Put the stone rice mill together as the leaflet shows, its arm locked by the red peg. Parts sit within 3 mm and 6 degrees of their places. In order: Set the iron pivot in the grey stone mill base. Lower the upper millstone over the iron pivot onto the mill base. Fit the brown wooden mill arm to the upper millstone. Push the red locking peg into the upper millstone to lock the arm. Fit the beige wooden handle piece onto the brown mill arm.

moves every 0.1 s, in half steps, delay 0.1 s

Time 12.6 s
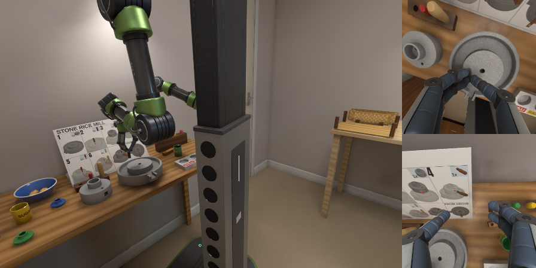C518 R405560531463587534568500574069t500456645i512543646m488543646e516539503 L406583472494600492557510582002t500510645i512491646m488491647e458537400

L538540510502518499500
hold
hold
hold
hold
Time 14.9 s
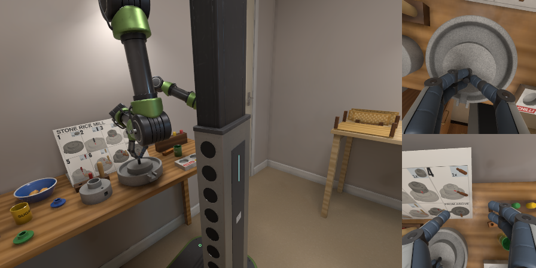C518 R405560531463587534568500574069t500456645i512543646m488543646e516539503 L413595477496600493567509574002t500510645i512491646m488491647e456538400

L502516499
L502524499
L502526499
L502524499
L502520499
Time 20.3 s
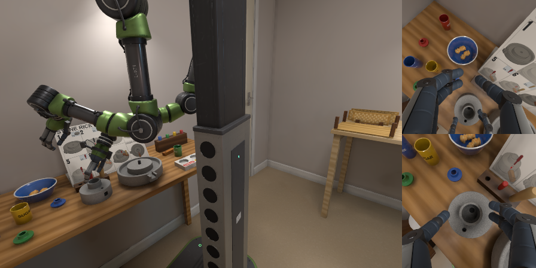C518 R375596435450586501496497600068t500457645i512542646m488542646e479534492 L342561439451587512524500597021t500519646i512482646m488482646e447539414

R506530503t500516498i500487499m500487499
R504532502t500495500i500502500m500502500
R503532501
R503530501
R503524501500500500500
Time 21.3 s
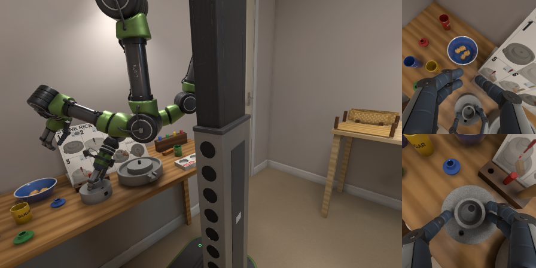C518 R376605436450587501496497600063t500459645i512540646m488540646e477533491 L342561439451587512524500597021t500519646i512482646m488482646e447539414

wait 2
Rt500505500i500495500m500495500
hold
Rt500505500i500495500m500495500
Rt500505500i500495500m500495500
Rt500505500i500495500m500495500
Rt500505500i500495500m500495500
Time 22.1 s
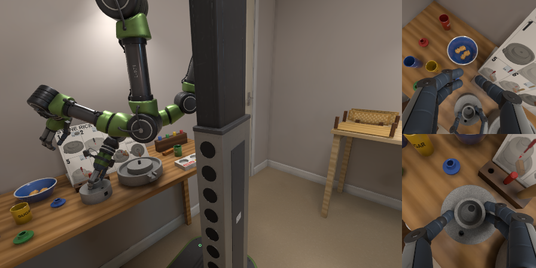C518 R376605436450587501496497600052t500465645i512534647m488534647e477533491 L342561439451587512524500597021t500519646i512482646m488482646e447539414

Rt500499500i500501500m500499500
Rt500512497i500491498m500491498
Rt500525492i500481495m500481495
Rt500534487i500473492m500473492
hold
Ri500473492m500473492
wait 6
R503488501
R503470501
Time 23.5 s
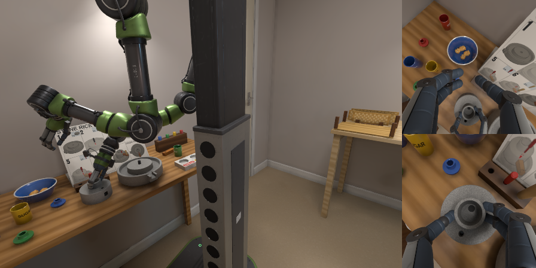C518 R376605436450587501496497600045t500469644i512531646m488531646e477533491 L342561439451587512524500597021t500519646i512482646m488482646e448539414

R507446505500496500500
R514416513498490501500
R524396525499486503500
R541382539499484503500
R553388552501484502500
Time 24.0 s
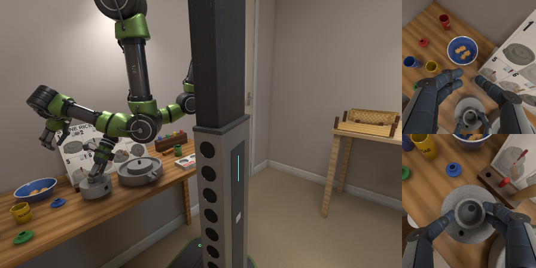C518 R378595438451587498491497600045t500469644i512532646m488531646e483536495 L342561439451587512524500597021t500519646i512482646m488482646e448539414

R558394561500482500500
R563408568500482500500
R567422572500482500500
R572438576501482502500
R576452579499480503500
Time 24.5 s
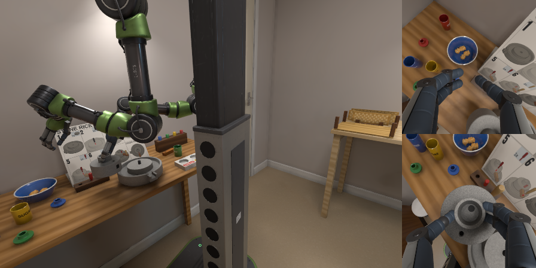C518 R389578450452587492479497598045t500469644i512532646m488531646e495539502 L342561439451587512524500597021t500519646i512482646m488482646e448539414

R580466583499480503500
R581476585499480503500
R581488585500480500500
R581496585500480500500
R572510576500482500500
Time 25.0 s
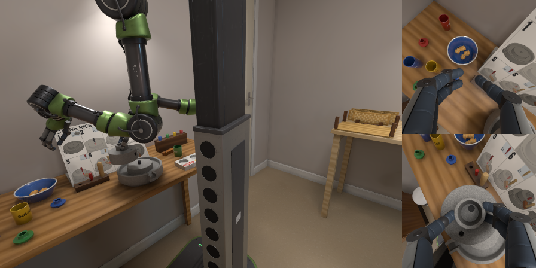C518 R403574465452587486467497594045t500469644i512532646m488531646e507539506 L342561439451587512524500597021t500519646i512482646m488482646e448539414

R559522563501484502500
R542524540501488502500
R525514523
R512504509500496500500
hold
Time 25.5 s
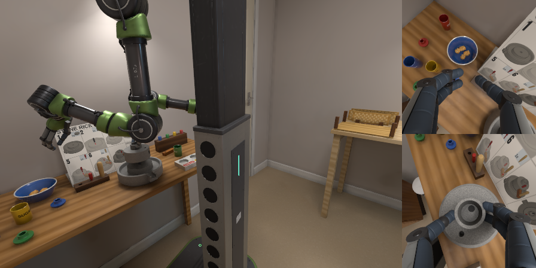C518 R413579476454587481457497590045t500469644i512532646m488531646e517539507 L342561439451587512524500597021t500519646i512482646m488482646e447539414

hold
hold
hold
hold
hold
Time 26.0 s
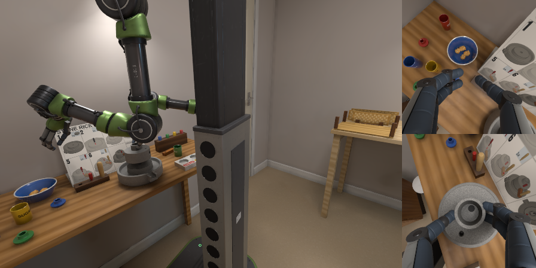C518 R413580477455587481457497590045t500469644i512532646m488531646e517539506 L342561439451587512524500597021t500519646i512482646m488482646e447539414

hold
R504490500
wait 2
R504492500
R506496499499500503500
R506500499500500504500
R506504499
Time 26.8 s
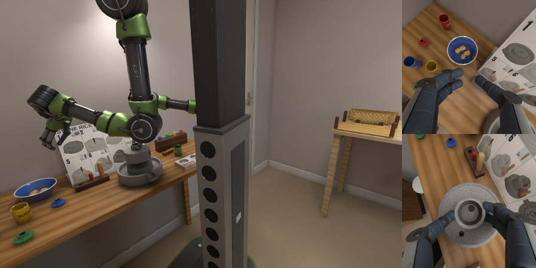C518 R413580476454587481457497590045t500469644i512532646m488531646e517539507 L342561439451587512524500597021t500519646i512482646m488482646e448539414

R506504499
R506504499
R505504501
R505504501
R505504501
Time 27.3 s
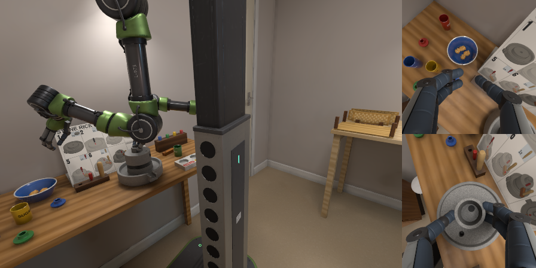C518 R413583476453586481457497590045t500469644i512532646m488531646e518539507 L342561439451587512524500597021t500519646i512482646m488482646e448539414

R504504500
R504504500
R504504500
R504504500
R504504500
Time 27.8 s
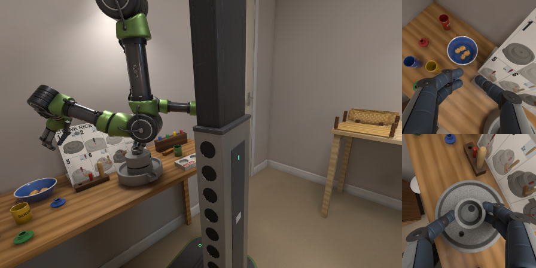C518 R413586476453586481457497590045t500469644i512532646m488531646e518539507 L342561439451587512524500597021t500519646i512482646m488482646e448539414

R504504500
R505502501
R505500501
R505500501
hold
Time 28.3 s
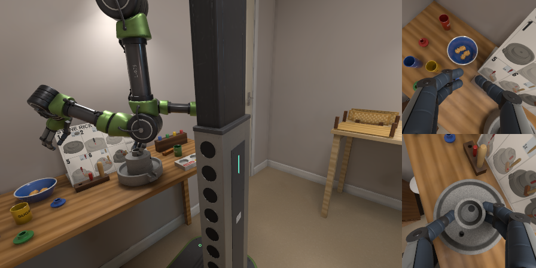C518 R413587476453586481457496590045t500469644i512532646m488531646e518539507 L342561439451586512524500597021t500519646i512482646m488482646e448539414

R504490500
hold
hold
hold
hold
hold
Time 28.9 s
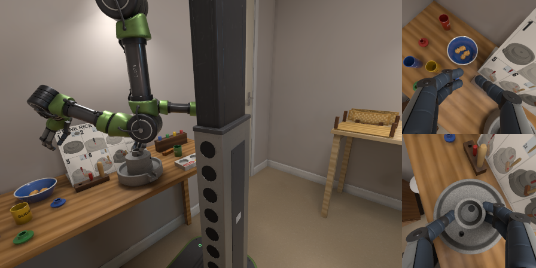C518 R413587476453586481457496590045t500469644i512532646m488531646e518539507 L342561439451587512524500597021t500519646i512482646m488482646e447539414

R503500501t500528490i500477493m500477493 Lt500502500i500498500m500497500
Rt500512497i500490498m500490498 Lt500511500i500489500m500489500
Rt500499500i500501500m500501500 Lt500512500i500488500m500488500
R503498501t500498500i500502500m500502500
Rt500497500i500503500m500503500 Lm500495500
Rt500497500i500504500m500504500
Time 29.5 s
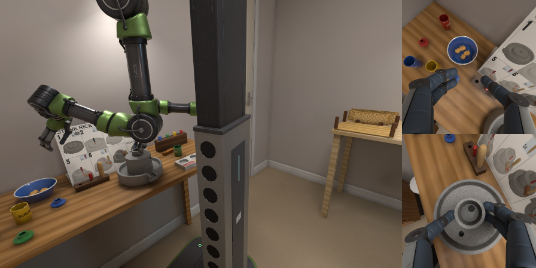C518 R413587476453586481457496590050t500466644i512534647m488533646e518539507 L343561439451586512524500597043t500531646i512470646m488470647e448539414

Rt500493500i500506500m500507500
Rt500494501
Rm500504500
hold
L504498500
L517502513500508500500
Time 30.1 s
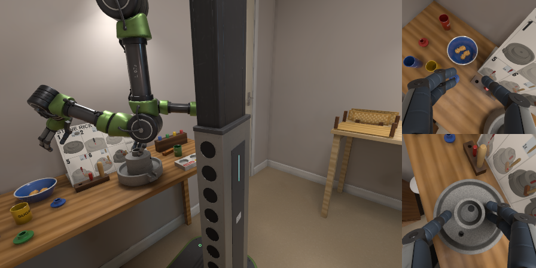C518 R413587476453586481457497590063t500459645i512540647m488540646e518539507 L342561439451586512524500597045t500532646i512469646m488469647e447539414

L535506533498516501500
L556514557498528501500
R502496499 L575518577496538500500
R502482499 L589522589496546500500
R503464501500502500500 L596524597496548500500
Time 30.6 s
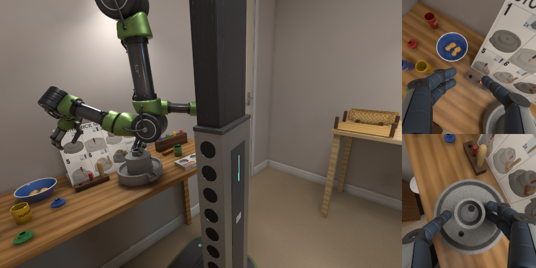C518 R413587476453586481457497590063t500459645i512540647m488540646e518539507 L351563449453587518538501592045t500532646i512469646m488469647e452539414

R508446514500512500500 L597526599497550499500
R515438533500526500500 L597526599498550501500
R526442564501538497500 L597526599498552501500
R534454594500544496500 L598528601497552502500
R541464615500546496500 L598528601496552500500
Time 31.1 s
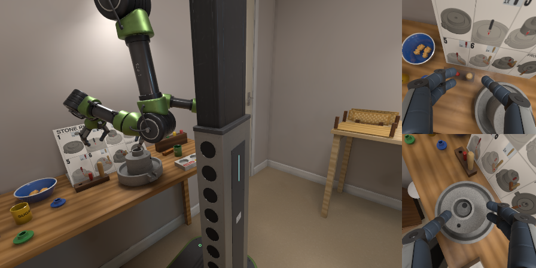C518 R416577482452587487470497595063t500459645i512540647m488540646e522538506 L370568469461587530567504574045t500532646i512469646m488469647e458538410

R545472624500546496500 L598528601496552500500
R547474628501546497500 L598528601498552501500
R545476629500546496500 L597528599498552501500
R545476629500546496500 L597530599498552501500
R547476628500546496500 L595530600497552502500
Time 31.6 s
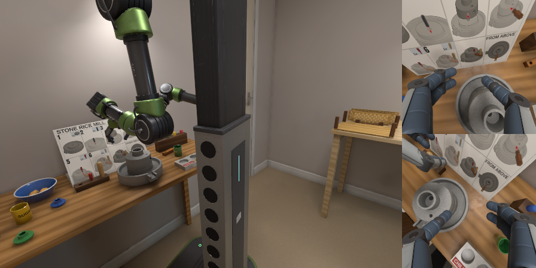C518 R424572508452588501500498600063t500459645i512540647m488540646e531536499 L389574489472588539588507546045t500532646i512469646m488469647e456538406

R548478630501546497500 L595532600497552502500
R550478630499548498500 L593534601498552501500
R550478630499548498500 L593536601497552499500
R554478628499548498500 L591540600497552499500
R555480627500548500500 L588544599496552500500
